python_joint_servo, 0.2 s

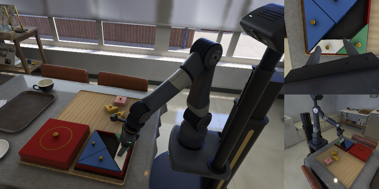R joints -39 15 105 -14 41 34, 405 234 839, 36 9 -93, 24 -97 0, 66. Torso joints 327. Base. Camera 246 721 1496, 12 -80 -58, -98 -18 4
arm.servo_j([-0.680, 0.258, 1.840, -0.246, 0.709, 0.599])
arm.gripper.move(0.066)
torso.move(0.327)
base.move(0.000, 0.000, 0.000)

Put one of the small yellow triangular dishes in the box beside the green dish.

arm.servo_j([-0.559, 0.212, 1.865, -0.197, 0.712, 0.474])
